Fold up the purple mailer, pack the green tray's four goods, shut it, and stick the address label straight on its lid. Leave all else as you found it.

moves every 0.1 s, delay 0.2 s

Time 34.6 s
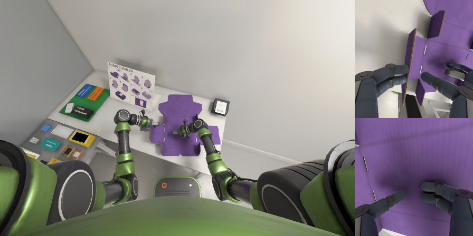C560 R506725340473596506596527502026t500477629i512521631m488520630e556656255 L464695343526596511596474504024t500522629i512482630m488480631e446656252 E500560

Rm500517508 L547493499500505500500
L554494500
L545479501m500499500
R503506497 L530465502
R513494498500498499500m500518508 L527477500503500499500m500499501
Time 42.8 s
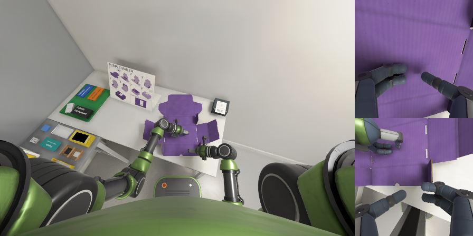C560 R533700304481593532598518506026t500478629i512521631m488521631e554646202 L509725341526596507597474498026t500522629i512479631m488479631e451656258 E500560

Lm500480508
hold
R499510497
R498528492500500499500
R498545486501500498500
R498554483 Lm500480508
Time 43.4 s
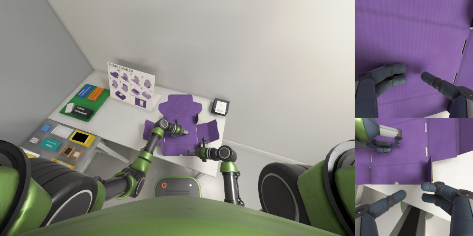C560 R532702303481593532598518506026t500478629i512521631m488521631e554646201 L509725341526596507597474498026t500522629i512479631m488479631e451656258 E500560

R498546488
R499526501
R499504512 Lm500479508
R500488518499500501500
R499479521497499502500
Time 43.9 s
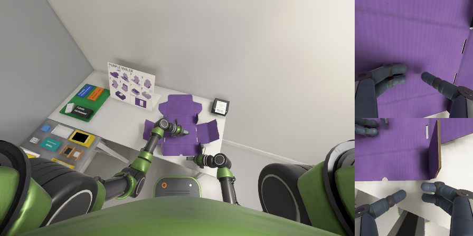C560 R532719299482593533598517507026t500478629i512521631m488521631e555645201 L509725341526596507597474498026t500522629i512479631m488479631e451656258 E500560

R500475526497499503500
R500475532494498504500
R500476535491498506500 Lm500480508
R500480538488497508500
R500485540486497509500
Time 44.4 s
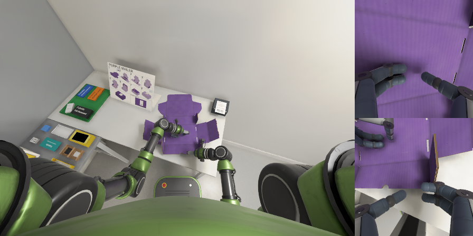C560 R532709310477594527597522506026t500478629i512521630m488521631e555650211 L509725341526596507597474498027t500522629i512479631m488478631e451656259 E500560

R500491541487497510500 Lm500481508
R500497541489498510500
R501503540493498509500i500503502
R500508537496499508500
R500500533i500505503
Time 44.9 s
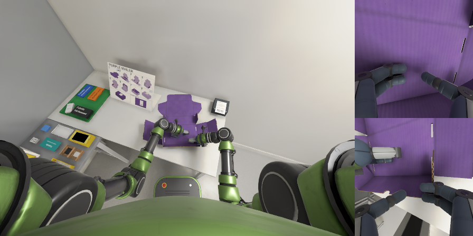C560 R531705325465593511594535504025t500478629i512519629m488521631e556656235 L509725341526596507597474498027t500522629i512479631m488478631e451656258 E500560

R499483531499500502500m500502502
R499474537499500499500i500501500m500504503
R499480548499500497500i500499499 Lm500482508
R499492558499500496500
R499501564500500496500m500499500
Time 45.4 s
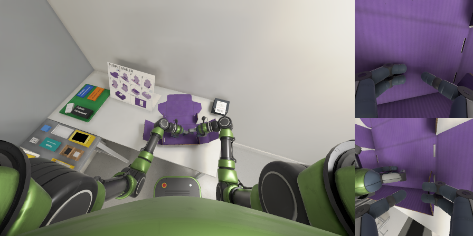C560 R531700338462592509593537504027t500478629i512523631m488521631e558657250 L509725341526596507597474498027t500522629i512479631m488478631e451656258 E500560

R499502554500500496500m500499500
R499501534
hold
hold
hold
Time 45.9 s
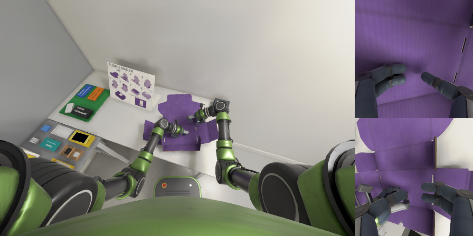C560 R531700358467594508594533504026t500478629i512522631m488521631e559653269 L509725340526596506597474498026t500522629i512479631m488479630e451656257 E500560

hold
R500502521500500499500
R500504543500500497500
R500505561500501496500
R499506565500501496500 L498509496
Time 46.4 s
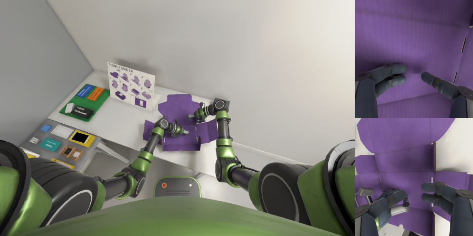C560 R531701362468594508595532504026t500478629i512522630m488521631e560652275 L509725341526596507597474498026t500522629i512479631m488478630e451656258 E500560

R499511563500501496500 Lm500482509
R499519556500500496500
R500535538
R500546518
R500537498
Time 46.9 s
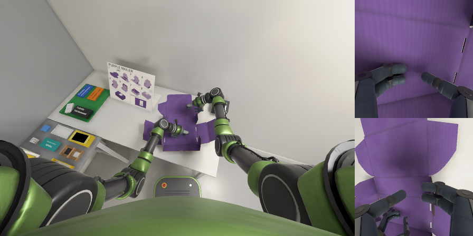C560 R531706388473596508596527503026t500478629i512522630m488521631e560637302 L509725340526596507597474498026t500522629i512479631m488479630e451656257 E500560

R500517487501501499500
R500496481
R500483479
R499478475
R499477471501500500500
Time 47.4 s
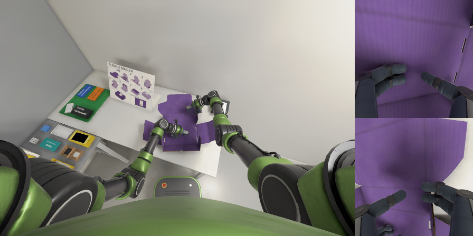C561 R531715387474596508597526503026t500478629i512522630m488521631e560639299 L509725340526596507597474498026t500522629i512479631m488479631e451656257 E500560

R498479466507500500500m500500499
R498481463514500500500
R498487465517500500500
R498492469517501500500
R499496474516501501500
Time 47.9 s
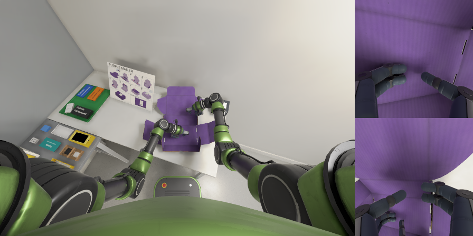C560 R531706375474595518597525506026t500478629i512522630m488521630e559651278 L509725340526596506597474498026t500522629i512479631m488479630e451656257 E500560

R499498476515501501500 Lm500481509
R499500477515500501500m500501501
R499502478515500501500
R499504478515500501500 L499509498m500480509
R499506477515501501500
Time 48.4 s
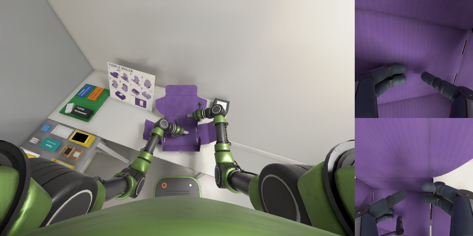C560 R531703366474588540597523512026t500478629i512522630m488520630e558656259 L509725340526596506597474498026t500522629i512479631m488479630e451656257 E500560

R499510471516501501500m500502502
R500514468517501500500
R500513474
R500510486507500501500m500503503
Rm500503503
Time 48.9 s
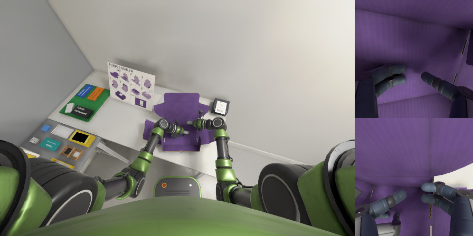C560 R531705356475576560597519517026t500478629i512522630m488520630e557657240 L509725341526596507597474498026t500522629i512479631m488479631e451656258 E500560

R499504499501500501500m500503502
hold
R499504500 Lm500480508
Rm500504502 L496499498501500498500
L490480497501500497500
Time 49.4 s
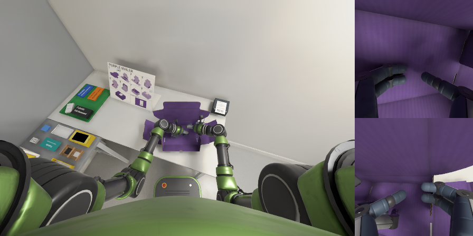C560 R531706354474574562597519517026t500478629i512522630m488521630e557656238 L509725341526596507597474498026t500522629i512479631m488479631e451656258 E500560

L484462496500500496500
Rm500504503 L479448496500501495500
L477445490500501495500m500510495
Rm500505503 L475450479500501495500m500517493
Rm500505503 L474460467500500495500m500517493
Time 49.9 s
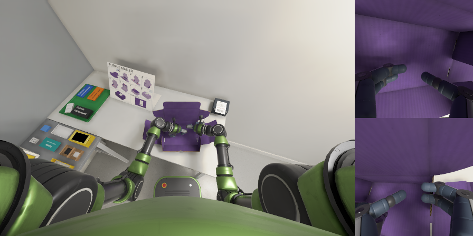C560 R531706354475574562597519517026t500478629i512522630m488520630e557656237 L504713339530595507595470498035t500522629i512479631m488460639e449656252 E500560

L474471456500500496500
L474480448500500496500
Rm500505504 L474485444500501496500
L476495447500501496500
L478511454499501497500
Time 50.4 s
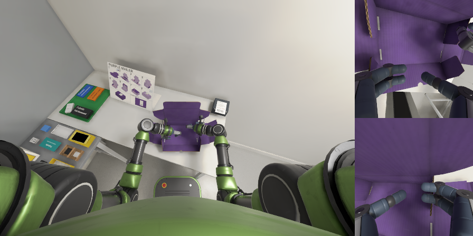C560 R531706354475574562597519517026t500478629i512522630m488521630e557656237 L494699324537593507593463497026t500522629i512479631m488478631e446656232 E500560

L483521471499500498500
L490521494
L496513516
Rm500504502 L499504532
L500501538
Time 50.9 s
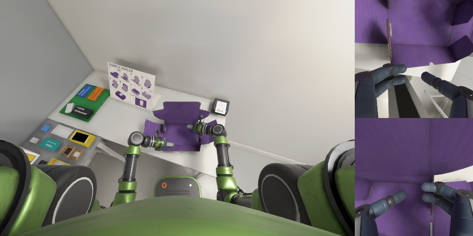C560 R531706354475574562597519517027t500478629i512522630m488521631e557656238 L486703311540591507591460497026t500522629i512479631m488478631e447654223 E500560

L500502537i500499500
L500505534i500498501
L500508530i500497501
Rm500504502 L500508530i500496502
L500505532
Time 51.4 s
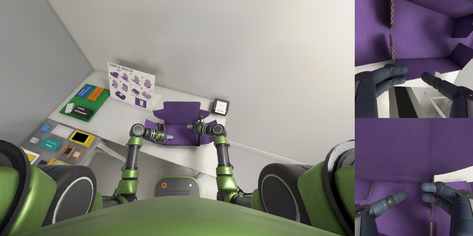C560 R531706354475574562597519517027t500478629i512522630m488521631e557656237 L486704326540591507592460497025t500522629i512481629m488478631e447656237 E500560

L500503532
L499504530i500500501
L499507526i500501499m500497501
L499512522i500501499
R500497500 L499513516m500497502
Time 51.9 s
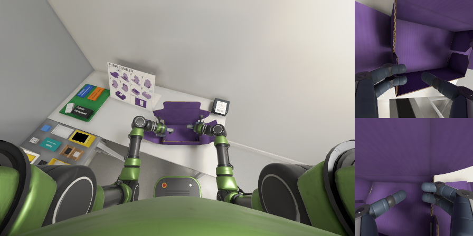C560 R531706354475574562597519517027t500478629i512522630m488521631e557656237 L486706337540591506592460497026t500522629i512478631m488481630e447657249 E500560

R500484500m500503501 L500510509m500496503
R512476499499501500500 Lm500494504
R532477497498503497500m500499499 Li500499501
R551484495497505495500m500498499 Lm500492504
R562489495496506493500m500497499 Li500497503m500492505
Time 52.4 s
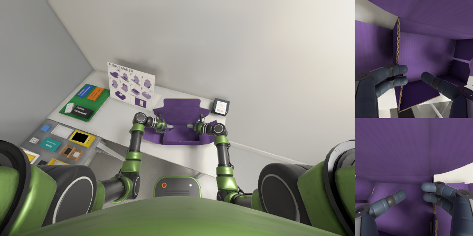C560 R533701354475575562597519516028t500478629i512522630m488524632e557656236 L485708343540592507592460497023t500522629i512481629m488482629e447656253 E500560

R566491495495506492500 Lm500492505
R567491496495506492500 Li500496503m500492505
R567493496496506492500 Lm500491505
R567495497497506492500
R567499497497506493500 Li500496502
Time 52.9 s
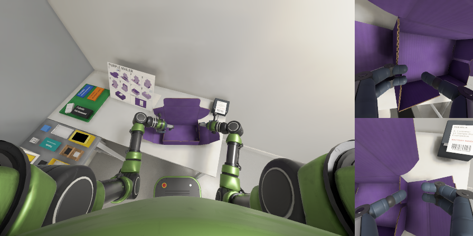C560 R561696352488580559599509507027t500478629i512521630m488521631e556657240 L485708343539592507592461497025t500522629i512480630m488480630e447656254 E500560

R568504498498505493500 Lm500491505
R564514498499505494500 Li500496502
R558528499500504494500 Li500496502m500491505
R543531499 Li500496502
R526521499 Lm500490504
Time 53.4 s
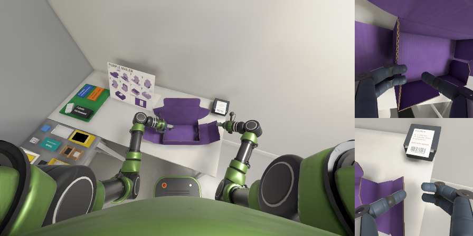C560 R586698351498582557600502500027t500478629i512521630m488521631e559657247 L485708343539592507592461497025t500522629i512479631m488480630e447656254 E500560

Li500496502
hold
hold
hold
Lm500492505
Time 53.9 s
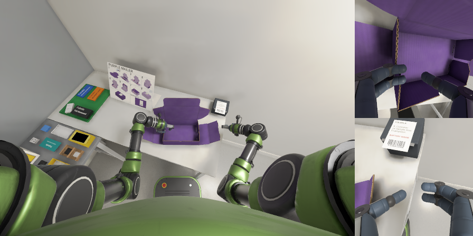C560 R595705351502582558600499499027t500478629i512521630m488521631e561657250 L485708343539592507592461497026t500522629i512478631m488478631e447656254 E500560

hold
R499500500
R498500500
hold
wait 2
R504513499 Li500498501
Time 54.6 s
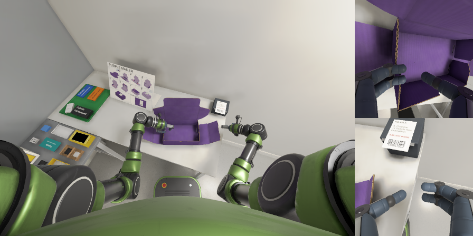C560 R595705351502582557600499499027t500478629i512521630m488521631e561657249 L485708343539592507592461497026t500522629i512478631m488479631e447656254 E500560

R508526497499501499500 Lm500492504
R506536497
R499537498
R483531499500500500500 Li500498502
R468522500500499502500
